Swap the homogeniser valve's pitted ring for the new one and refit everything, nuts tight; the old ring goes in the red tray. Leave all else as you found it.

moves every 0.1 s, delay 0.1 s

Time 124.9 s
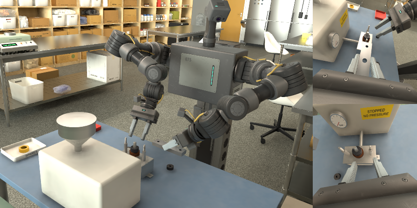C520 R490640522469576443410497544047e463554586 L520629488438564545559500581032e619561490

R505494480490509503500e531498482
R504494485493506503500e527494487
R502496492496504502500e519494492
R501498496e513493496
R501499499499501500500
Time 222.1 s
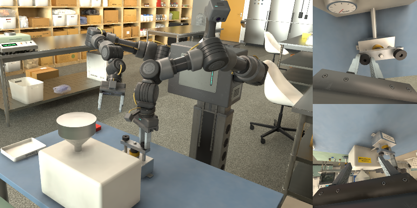C520 R459621549498568427600508504080e425558649 L499638503500600500455500589029e558549521

L499500498500560500500e500499501
L499500498499560500500e500500500
L499500498499560500500e501502498
L500500498500559500500e501500499
L500500498499559500500e501498500
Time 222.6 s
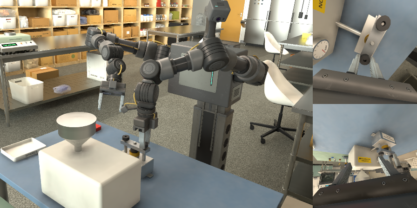C520 R459620549498568427600508504080e425558649 L499638503500600500552500585029e558549521

L500500499499559500500e500498501
L500500499499559500500
L500500499499560500500
L500500499499560500500
L499501499499556500500e497485512
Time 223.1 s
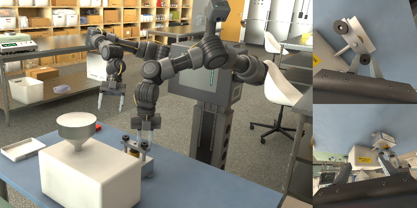C520 R459621549498568427600508504080e425558649 L499638503500600500600500502029e558547522

L500500499499538500500
hold
L500500499500503500500
hold
hold
hold
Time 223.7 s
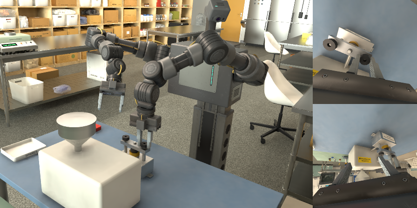C520 R459621549498568427600508504080e425558649 L499638503500600500592500460029e557543525

L500500499500500500510
L500500499500500501509
hold
hold
hold
hold
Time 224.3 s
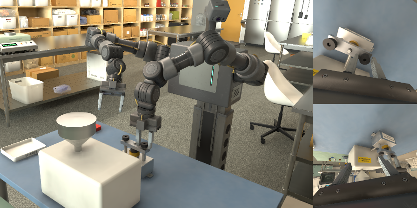C520 R459621548498568427600508504080e425558649 L499639503499600500592501460038e557543525

L500500500500488500500
L500500500500466500500
L500500500500449500500
L500500500500442500500
L500500500500441500500e501517490
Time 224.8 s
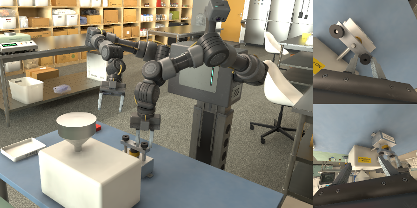C520 R459621548498568427600508504080e425558649 L499639503499600500600501506038e558545523

L501500501501440500500
L501501500501441500500
L501500500500441500500
L500500500500440500500
L500499500500441500500e500509497
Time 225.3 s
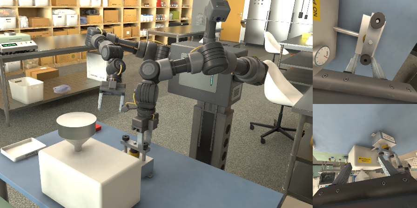C520 R459621548498568427600508504080e425558649 L499639503499600500548501588038e558552519

L500501500501441500500e500504499
L500500500500441500500
L500500500500441500500e501500500
L500500501500441500500e501499500
L501499500500441500500e501498500
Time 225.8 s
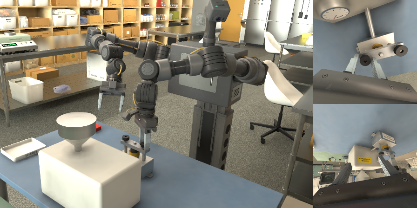C520 R459621548498568427600508504080e425558649 L499639503500600500451500587038e558555518

L500500500500440500500e501500500
L500500500500440501500e501500499
L500500500500440501500e501500499
L500499500500441500500e501500500
L501500500501440500500e499501500
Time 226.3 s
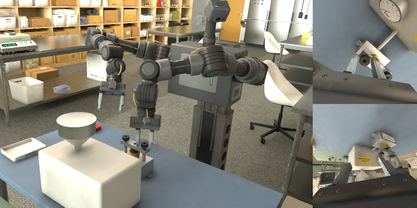C520 R459621548498568427600508504080e425558649 L499639503499600499400499505038e558555518

L500500500501441500500e501500500
L500500500501441500500e501500500
L500500500500440500500e500500501
L500500500500441500500e500500500
L500500500500440500500e500500500
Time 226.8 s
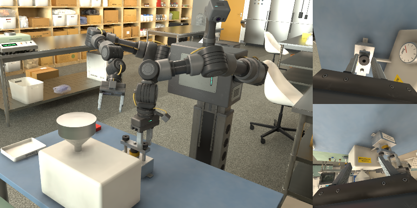C520 R459621548498568427600508504080e425558649 L499639503499600500442499418038e558555518

L500500500500440500500e501500500
L501500500500440500500e501500500
L501500500501441500500e502500499
L500499500501440501500e501499499
L500500500500440501500
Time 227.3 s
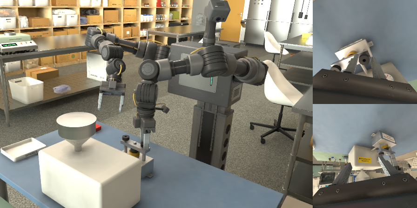C520 R459621548498568427600508504080e425558649 L499639503500600500539500408038e558555518

L500500500500441500500e500507498
L500500501501440500500
L500499500501453500500
L500500500500474500500
hold
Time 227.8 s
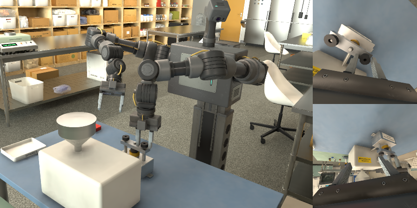C520 R459621548498568427600508504080e425558649 L499638503499600500597501474038e558558517

hold
L500500501500500500482
hold
hold
hold
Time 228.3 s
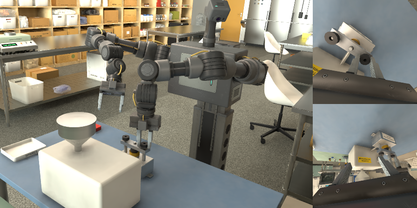C520 R459621548498568427600508504080e425558649 L499639503500600500597500477029e558559517

hold
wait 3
L500499500500523500500
L500500500500545500500
L500500500500559500500e502486503
L501500500500559500500
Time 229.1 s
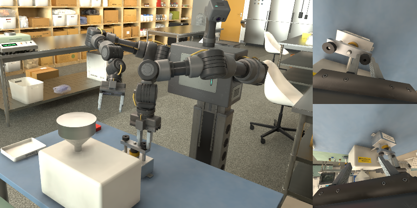C520 R459621548498568427600508504080e425558649 L499639503499600500582500443029e558558517

L501500499499560500500
L501500499499559500500
L501500499499559500500
L501500499499559500500
L501500498499559500500e499493504
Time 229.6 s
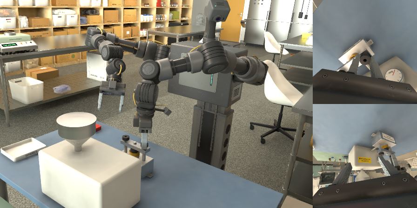C520 R459621549498568427600508504080e425558649 L499639503499600500495500400029e558552519

L501500498499560500500e500496502
L501500498499559500500e501499500
L501500498499559500500e501499500
L501500497498560500500e500500500
L501500497498559500500e501499500
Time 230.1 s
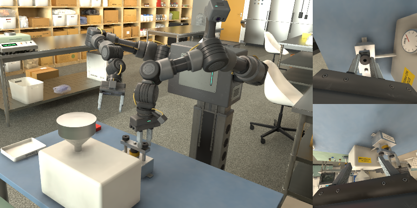C520 R459621549498568427600508504080e425558649 L499639504500600501413500451029e558550520

L500500497499559501500e501500499
L500499497499559501500e501499499
L500499497499559501500e501499499
L500500497499559501500e500499499
L499500497499560501500e502500498
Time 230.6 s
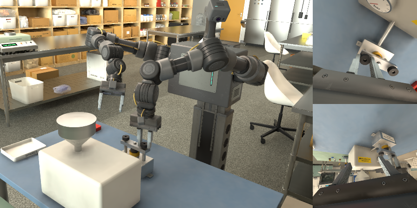C520 R459620549498568427600508504080e425558649 L499639504500600500412500548029e558550521

L499500497499559501500e502500498
L499500497499559501500e501499499
L499500497499560501500e501499499
L499500498499559501500e500500499
L499500498499559501500e501501498
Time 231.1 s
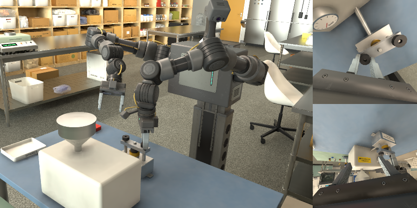C520 R459621549498568427600508504080e425558649 L499639503500600500494500600029e558549521

L499500498499559501500e501501498
L499499499499559501500e499501499
L499499499499559501500
L499499499500560501500e499498501
L499500499499560501500
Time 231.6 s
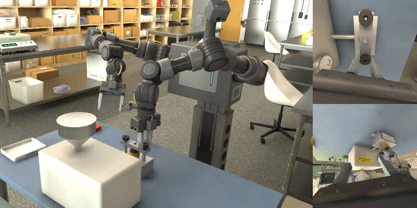C520 R459621548498568427600508504080e425558649 L499639503500600500581500558029e558549521

L499500500499559501500
L499500500499559500500
L499500500499556500500e498485511
L500499500500537500500
hold
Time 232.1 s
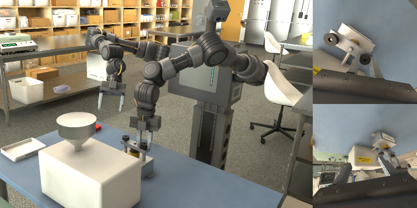C520 R459620548498568427600508504080e425558649 L499639503499600500594500466029e557545524

hold
L500499500500500500500
hold
hold
L500499500500500500510
hold
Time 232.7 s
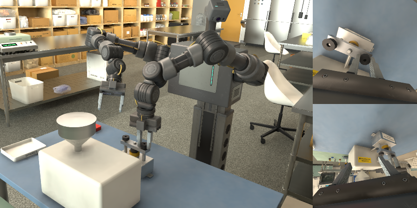C520 R459621548498568427600508504080e425558649 L499639503499600500592500460029e557543525

hold
L501500500
L501500500500488500500
L501500500500466500500
L500500500500448500500
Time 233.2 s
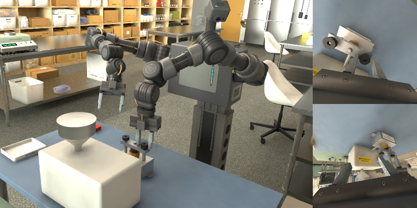C520 R459621548498568427600508504080e425558649 L499639503500600500595500469039e557543525

L500501500501442501500
L500501500500441501500e502516489
L501500500500440500500
L501500500501440500500
L500500500501441500500
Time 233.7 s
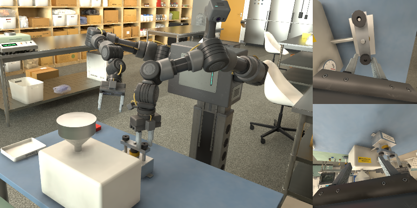C520 R459621548498568427600508504080e425558649 L499639503499600499578501563039e558550520

L500500500500442500500
L500500500500441500500
L500500500500440500500e501505498
L500500500500441500500e500501500
L500499501500441500500e500499501
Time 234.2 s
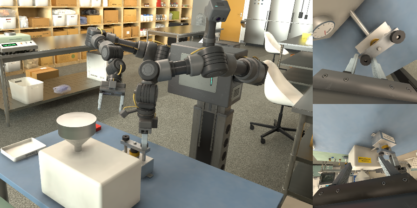C520 R459621548498568427600508504080e425558649 L499639503499600500488500599039e558555518

L500500501500441500500e501500500
L500500500500440501500e501500499
L500500499500440501500e501500499
L501500500501441500500e500500500
L501500500501440500500e499499501
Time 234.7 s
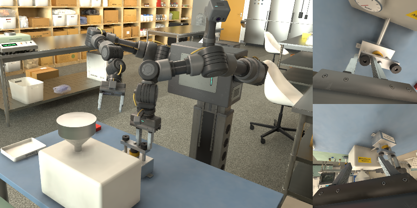C520 R459621548498568427600508504080e425558649 L499639503499600499410500544039e558555518

L500500501501441500500e501499500
L500500500500441500500e500501500
L500499500500441500500e500501500
L500500500500441500500e500501500
L500500500500441500500e500499501
